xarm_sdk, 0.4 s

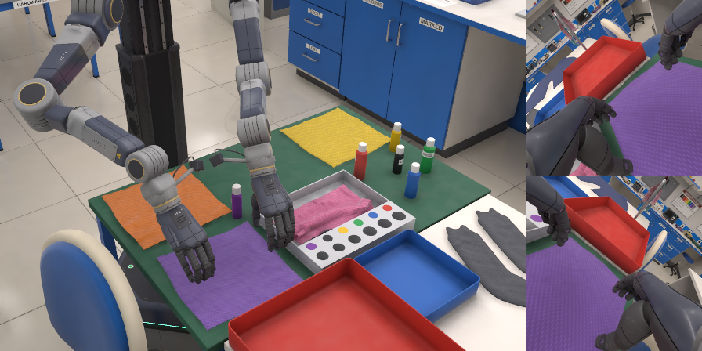R 624 -279 65, 1 4 -100, 100 9 2, 75, tips 15 2 125, 21 92 126, 4 92 125, -13 92 122, -28 94 107. L 633 -103 61, 1 -6 -100, -98 18 -2, 76, tips 15 -1 124, 21 -92 126, 4 -92 125, -12 -93 122, -28 -94 107. Base. Camera 1478 -718 958, -66 48 -57, 58 81 0
right.set_servo_cartesian([623.8, -279.4, 64.6, 179.1, -2.4, 95.3])
right.set_gripper_position(668)
right.move_thumb(15.2, 1.6, 124.7)
right.move_index(20.8, 92.2, 125.7)
right.move_middle(3.7, 91.9, 125.3)
right.move_ring(-12.7, 92.5, 121.9)
right.move_little(-27.7, 94.3, 107.3)
left.set_servo_cartesian([633.0, -102.6, 61.3, -178.9, -3.3, -100.7])
left.set_gripper_position(669)
left.move_thumb(15.2, -1.3, 124.4)
left.move_index(21.3, -91.8, 125.6)
left.move_middle(4.0, -92.1, 125.3)
left.move_ring(-12.5, -92.8, 121.8)
left.move_little(-27.7, -93.8, 107.3)
base.move(0.0, 0.0, 0.0)

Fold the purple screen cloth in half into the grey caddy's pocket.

right.set_servo_cartesian([627.8, -286.1, 54.7, 179.1, -2.4, 95.3])
right.set_gripper_position(670)
right.move_thumb(15.2, 1.8, 124.7)
right.move_index(20.8, 92.4, 125.7)
right.move_middle(3.7, 92.1, 125.3)
right.move_ring(-12.7, 92.6, 121.9)
right.move_little(-27.6, 94.4, 107.4)
left.set_servo_cartesian([635.8, -108.7, 51.8, -179.0, -3.3, -100.7])
left.set_gripper_position(672)
left.move_thumb(15.2, -1.0, 124.4)
left.move_index(21.2, -91.8, 125.6)
left.move_middle(4.0, -92.2, 125.3)
left.move_ring(-12.4, -93.0, 121.8)
left.move_little(-27.6, -93.8, 107.3)
